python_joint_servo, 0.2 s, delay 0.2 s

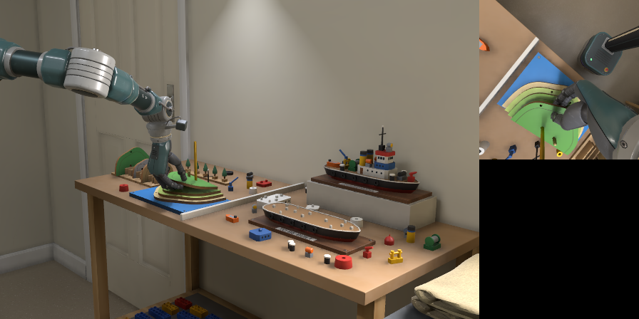R joints 73 75 -95 94 79 -62 -149, 515 -428 863, 70 -10 -70, -70 11 -71, 10, tips 16 35 125, 23 60 126, 6 59 126, -10 43 56, -22 42 51. Torso joints 727. Base. Camera -659 -1551 1279, 77 60 -21, 61 -79 0
arm.servo_j([1.267, 1.301, -1.650, 1.636, 1.385, -1.076, -2.608])
arm.gripper.move(0.010)
arm.move_thumb(0.016, 0.035, 0.125)
arm.move_index(0.023, 0.060, 0.126)
arm.move_middle(0.006, 0.059, 0.126)
arm.move_ring(-0.010, 0.043, 0.056)
arm.move_little(-0.022, 0.042, 0.051)
torso.move(0.727)
base.move(0.000, 0.000, 0.000)

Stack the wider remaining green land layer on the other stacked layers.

arm.servo_j([1.274, 1.329, -1.644, 1.683, 1.391, -1.113, -2.594])
arm.gripper.move(0.038)
arm.move_thumb(0.015, 0.021, 0.124)
arm.move_index(0.023, 0.073, 0.125)
arm.move_middle(0.007, 0.075, 0.125)
arm.move_ring(-0.010, 0.041, 0.062)
arm.move_little(-0.021, 0.040, 0.055)
